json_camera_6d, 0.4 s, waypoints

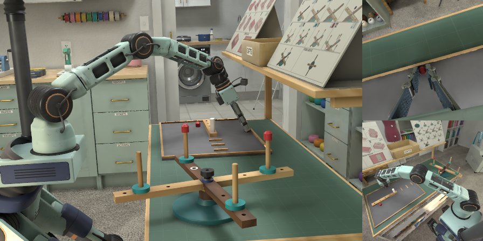R 263 21 1757, 50 84 21, 4 22 -97, 20. Base. Camera 1204, -4 -97 -22
{"arm": {"position": [0.263, 0.021, 1.757], "rotation": [0.867, -0.493, -0.072, 0.044, 0.221, -0.974], "gripper": 0.020}, "base": [0.000, 0.000, 0.000]}

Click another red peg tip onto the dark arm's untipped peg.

{"arm": {"position": [0.262, 0.012, 1.752], "rotation": [0.867, -0.492, -0.073, 0.044, 0.222, -0.974], "gripper": 0.009}, "base": [0.000, 0.000, 0.000]}
